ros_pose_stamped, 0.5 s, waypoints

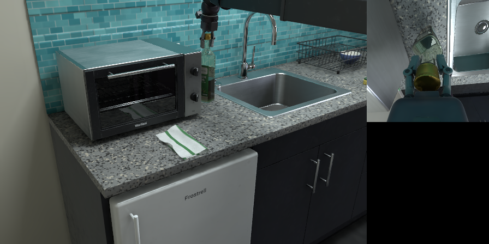R -22 -1109 244, -2 -15 -99, -100 8 0, 32. Camera 843 60 553, -49 -77 -41, -84 54 -1
pose: {position: {x: -0.0221, y: -1.1090, z: 0.2438}, orientation: {x: 0.675, y: -0.734, z: 0.049, w: 0.056}}
gripper: {position: 0.0321}

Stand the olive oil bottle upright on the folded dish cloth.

pose: {position: {x: -0.0218, y: -1.1091, z: 0.2437}, orientation: {x: 0.675, y: -0.734, z: 0.049, w: 0.056}}
gripper: {position: 0.0144}
